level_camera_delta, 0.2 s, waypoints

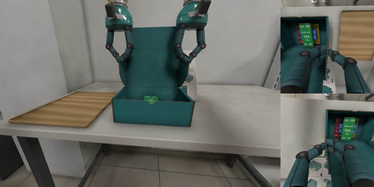R 155 -6 367, -1 100 0, -100 -1 2, 0, tips 0 -10 144, 12 3 144, -12 4 146. L -69 -7 390, 0 100 0, -99 0 17, 0, tips 0 7 145, 12 -6 146, -12 -7 146. Base. Head 5 18. Camera 193, 0 30 95, 100 0 0

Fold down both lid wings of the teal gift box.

R490503495506520499501t500529481i500480488m500475485 L508503494507480499500t500469479i500525486m500527485 B500500500
